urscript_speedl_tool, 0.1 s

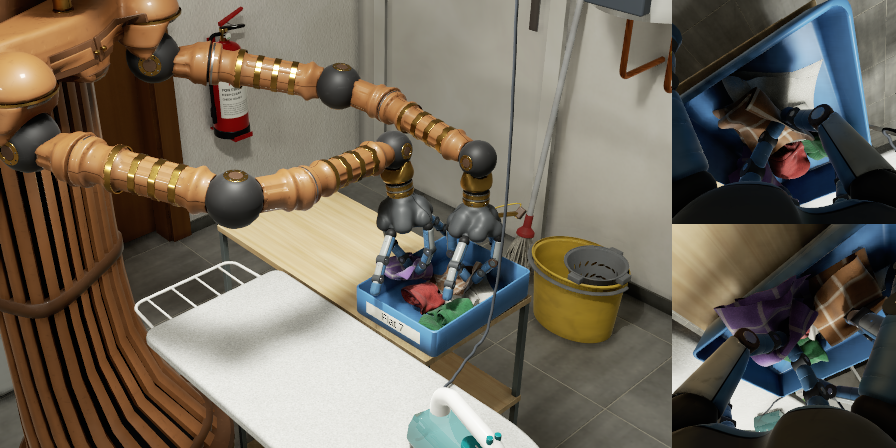R 150 1172 1753, 17 98 -12, 78 -21 -59, 0, tips 0 -7 177, 146 0 157, 1 12 179, -146 0 157. L 287 1212 1769, 0 99 -14, 86 -7 -51, 0, tips 0 8 177, 139 0 161, -1 -12 178, -138 0 162. Base. Camera 2124, -1 52 86, 100 2 0

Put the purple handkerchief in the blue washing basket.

speedl(in_tool([-0.002, 0.041, 0.018, 0.00, 0.00, 0.00]), a=5) # right
rq_move(255) # right
set_thumb([0.000, 0.000, 0.000]) # right
set_index([0.000, 0.000, 0.000]) # right
set_middle([0.000, 0.000, 0.000]) # right
set_ring([0.000, 0.000, 0.000]) # right
speedl(in_tool([-0.010, 0.047, 0.029, 0.00, 0.00, 0.00]), a=5) # left
rq_move(255) # left
set_thumb([0.000, 0.000, 0.000]) # left
set_index([0.000, 0.000, 0.000]) # left
set_middle([0.000, 0.000, 0.000]) # left
set_ring([0.000, 0.000, 0.000]) # left
set_base([0.000, 0.000, 0.00])
